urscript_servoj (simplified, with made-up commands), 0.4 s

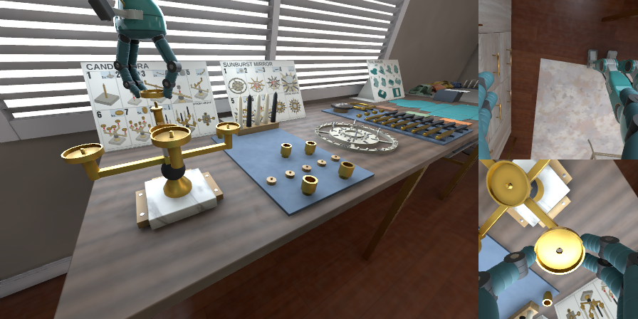R joints 95 36 -60 59 84 -98 -2, 601 -120 221, -1 3 -100, 72 69 2, 43, tips 0 -30 145, 12 30 146, -12 30 146. L joints 87 137 -54 120 -55 102 -77, 221 468 396, 0 0 -100, 0 -100 0, 126, tips 0 75 145, 12 -74 147, -12 -74 147. Torso joints 465. Base. Head -34 30. Camera 182 -50 278, 72 -48 -50, -56 -83 0
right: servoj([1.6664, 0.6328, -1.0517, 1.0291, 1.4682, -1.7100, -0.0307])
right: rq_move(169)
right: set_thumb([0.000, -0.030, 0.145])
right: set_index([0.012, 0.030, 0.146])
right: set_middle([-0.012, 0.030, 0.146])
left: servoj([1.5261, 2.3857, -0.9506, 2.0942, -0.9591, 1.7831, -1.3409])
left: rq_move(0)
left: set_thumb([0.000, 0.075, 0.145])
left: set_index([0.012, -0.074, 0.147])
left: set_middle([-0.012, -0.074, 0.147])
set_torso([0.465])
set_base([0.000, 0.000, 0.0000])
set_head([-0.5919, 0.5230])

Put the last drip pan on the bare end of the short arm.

right: servoj([1.6513, 0.6375, -1.0799, 1.0413, 1.4808, -1.6743, -0.0256])
right: rq_move(199)
right: set_thumb([0.000, -0.009, 0.139])
right: set_index([0.012, 0.013, 0.142])
right: set_middle([-0.012, 0.012, 0.142])
left: servoj([1.5270, 2.3871, -0.9494, 2.0941, -0.9584, 1.7840, -1.3415])
set_base([0.000, 0.000, 0.0001])
